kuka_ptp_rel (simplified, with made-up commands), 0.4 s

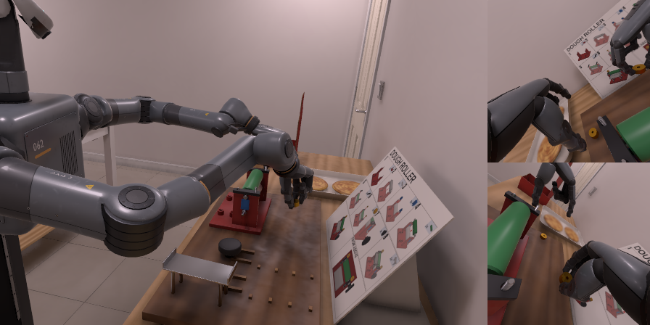R joints 74 25 -59 76 62 -52 12, 691 115 115, 16 8 -98, 60 78 17, 18, tips 17 28 124, 25 63 125, 6 61 125, -13 40 60. L joints 34 80 -33 111 50 -40 41, 672 314 155, 37 -7 -93, -91 16 -37, 58, tips 17 4 123, 28 -97 125, 6 -43 74, -13 -41 66. Torso joints 598. Camera 522 -720 509, 3 94 -33, 100 0 7

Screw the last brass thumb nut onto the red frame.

R: PTP_REL {A1 2.44, A2 4.43, A3 6.46, A4 5.63, A5 23.22, A6 -11.81, A7 -30.50}
R: GRIP(2.7)
R: SET_ring({ring_x 0.0, ring_y 1.0, ring_z -1.8})
L: PTP_REL {A1 0.02, A2 -0.03, A3 -0.02, A4 -0.06, A5 0.04, A6 0.02, A7 -0.05}
L: GRIP(58.5)
